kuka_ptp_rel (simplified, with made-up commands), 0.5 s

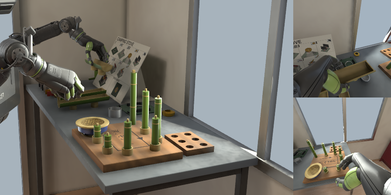R joints 37 74 3 121 103 -79 52, 382 -256 247, -4 64 -77, 100 6 0, 34, tips 15 22 125, 24 71 126, 6 71 126, -10 40 66, -21 39 59. L joints 91 111 -66 123 98 -65 55, 357 420 209, 25 -47 -84, -87 -48 1, 45, tips 15 -16 124, 21 -76 125, 4 -75 125, -12 -73 122, -28 -75 109. Torso joints 251. Base. Camera 699 -1471 582, -6 96 -27, 100 7 2

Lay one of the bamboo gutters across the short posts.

L: PTP_REL {A1 -2.01, A2 -20.76, A3 10.56, A4 6.92, A5 -11.90, A6 -12.54, A7 26.63}
L: GRIP(29.9)
